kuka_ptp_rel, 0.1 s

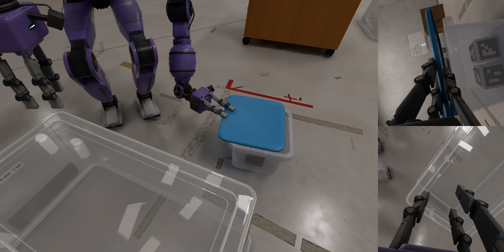R joints 82 69 -41 133 -108 100 6, 506 -140 515, 0 0 -100, 95 -32 0, 49. L joints 22 20 -19 58 -115 -71 67, 399 380 198, 88 48 0, 0 0 -100, 9. Torso joints 71. Camera 965 32 782, -67 22 -71, 33 94 -2

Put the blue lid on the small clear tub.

L: PTP_REL {A1 0.88, A2 -0.20, A3 -0.18, A4 -2.01, A5 -0.14, A6 -0.53, A7 1.04}
L: GRIP(0.0)
